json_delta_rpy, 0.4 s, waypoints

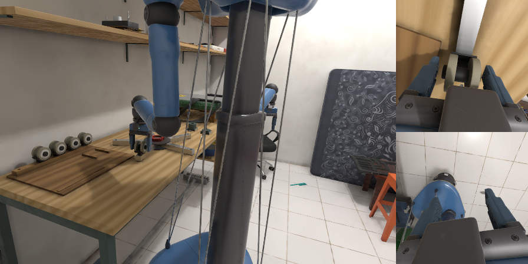R 199 -523 128, 0 0 -100, -57 -82 0, 76. L 345 205 62, 0 0 -100, -70 -72 0, 76. Base. Camera -716 576 483, 80 -53 -29, -54 -84 5

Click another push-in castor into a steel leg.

{"right": {"position": {"x": 0.1, "y": 0.2, "z": -0.2}}, "left": {"position": {"x": -0.1, "y": 0.2, "z": 11.5}, "rotation": {"roll": 0.2, "pitch": -0.1, "yaw": 0.0}}, "base": {"forward": 0.0, "left": 0.1, "turn_left": 0.0}}
